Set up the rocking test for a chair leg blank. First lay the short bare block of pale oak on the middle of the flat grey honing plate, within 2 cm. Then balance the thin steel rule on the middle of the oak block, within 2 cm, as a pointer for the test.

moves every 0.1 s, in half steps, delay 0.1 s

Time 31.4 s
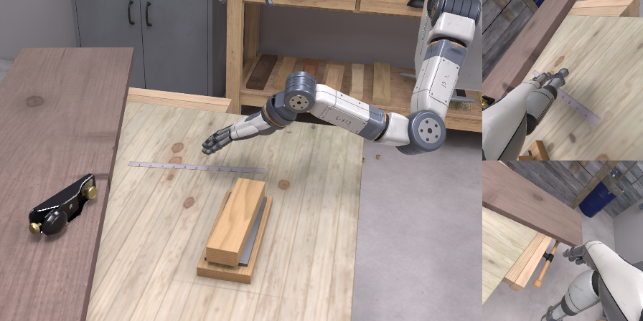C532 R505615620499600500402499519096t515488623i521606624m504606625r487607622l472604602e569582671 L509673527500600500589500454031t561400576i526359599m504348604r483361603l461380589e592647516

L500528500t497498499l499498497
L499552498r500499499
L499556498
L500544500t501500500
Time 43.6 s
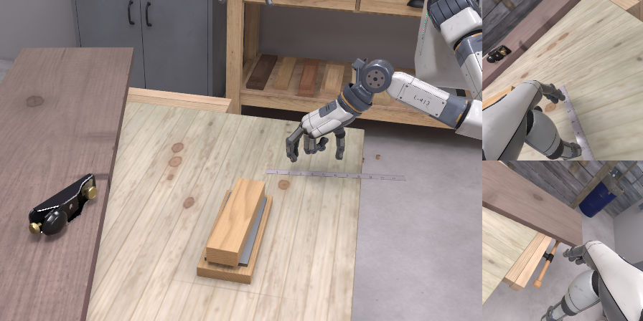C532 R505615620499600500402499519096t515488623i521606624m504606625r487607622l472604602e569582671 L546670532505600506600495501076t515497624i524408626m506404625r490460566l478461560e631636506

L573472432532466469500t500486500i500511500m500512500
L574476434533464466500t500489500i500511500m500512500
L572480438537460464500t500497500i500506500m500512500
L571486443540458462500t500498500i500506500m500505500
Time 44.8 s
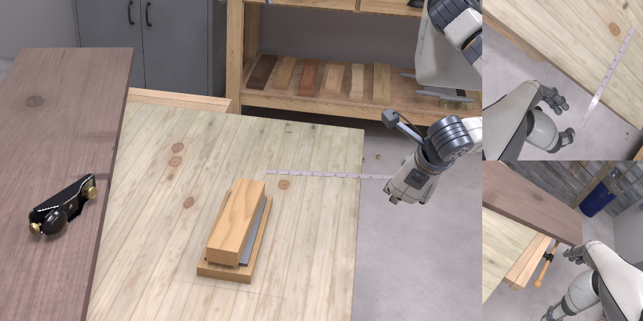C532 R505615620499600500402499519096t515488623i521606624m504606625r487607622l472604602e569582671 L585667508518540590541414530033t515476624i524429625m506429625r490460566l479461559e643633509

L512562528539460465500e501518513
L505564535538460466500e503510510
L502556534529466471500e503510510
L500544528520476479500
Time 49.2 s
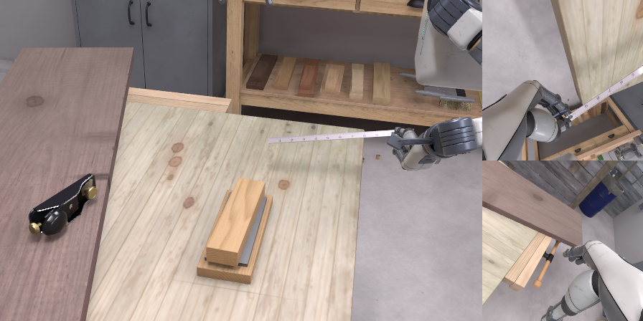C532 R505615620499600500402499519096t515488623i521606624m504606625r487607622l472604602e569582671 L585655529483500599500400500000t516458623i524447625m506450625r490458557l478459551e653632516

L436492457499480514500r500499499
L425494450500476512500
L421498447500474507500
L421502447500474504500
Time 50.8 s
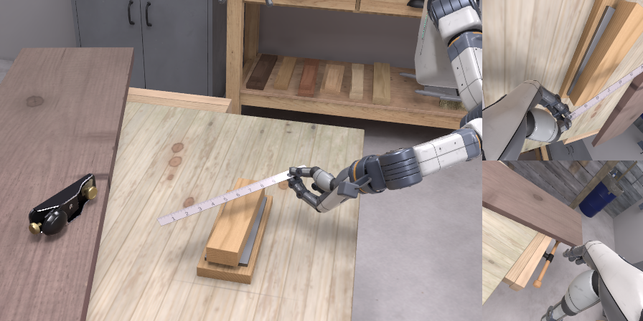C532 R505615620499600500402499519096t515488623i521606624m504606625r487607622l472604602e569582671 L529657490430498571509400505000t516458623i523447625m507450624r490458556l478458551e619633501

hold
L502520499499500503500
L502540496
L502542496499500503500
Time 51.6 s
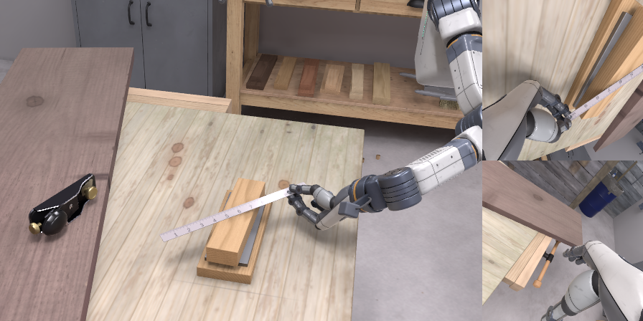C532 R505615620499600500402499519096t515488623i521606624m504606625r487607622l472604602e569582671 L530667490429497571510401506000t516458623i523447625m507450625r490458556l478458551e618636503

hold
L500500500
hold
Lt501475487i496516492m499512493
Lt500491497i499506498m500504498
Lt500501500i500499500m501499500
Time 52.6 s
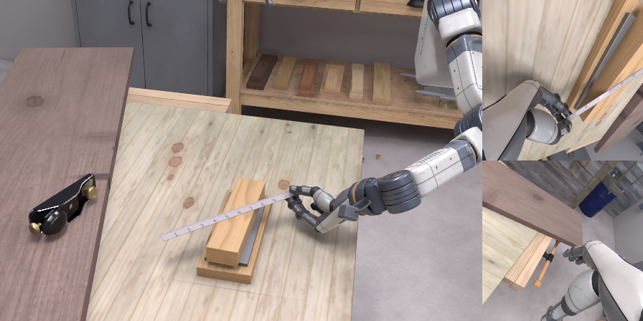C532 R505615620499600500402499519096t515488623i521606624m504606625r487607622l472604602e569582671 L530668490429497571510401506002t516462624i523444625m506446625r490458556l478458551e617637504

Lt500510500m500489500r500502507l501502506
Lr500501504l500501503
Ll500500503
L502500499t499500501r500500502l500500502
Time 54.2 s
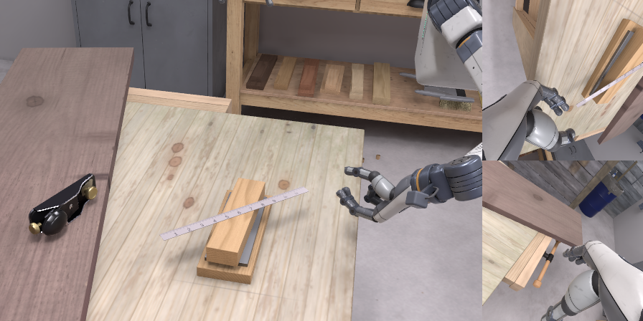C532 R505615620499600500402499519096t515488623i521606624m504606625r487607622l472604602e569582671 L553655482429497570510401506030t515475625i523430625m506431625r490459565l479460559e633631504

hold
hold
hold
hold
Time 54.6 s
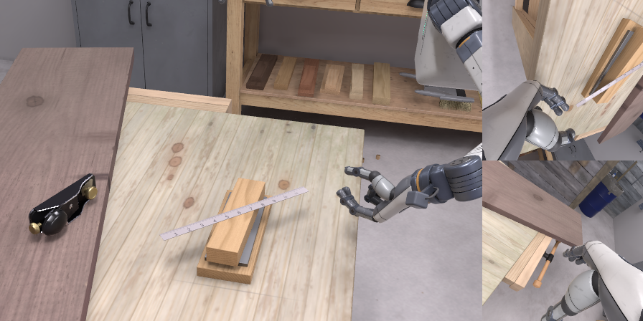C532 R505615620499600500402499519096t515488623i521606624m504606625r487607622l472604602e569582671 L553655482429497571510401506030t515475625i523430625m506431625r490459565l479460559e633631504

hold
hold
hold
hold
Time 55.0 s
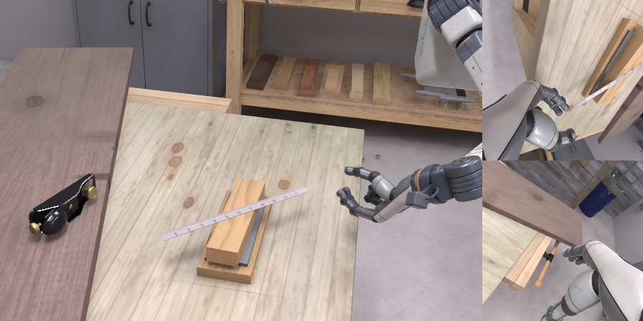C532 R505615620499600500402499519096t515488623i521606624m504606625r487607622l472604602e569582671 L553655482429497571510401506030t515475625i523430625m506431625r490459565l479460559e633631504

hold
hold
hold
hold
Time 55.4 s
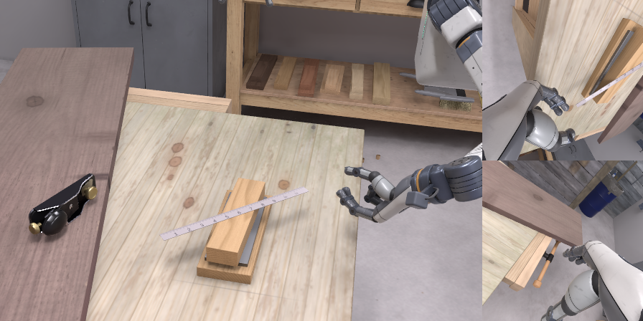C532 R505615620499600500402499519096t515488623i521606624m504606625r487607622l472604602e569582671 L553655482429497571510401506030t515475625i523430625m506431625r490459565l479460559e632631504

done
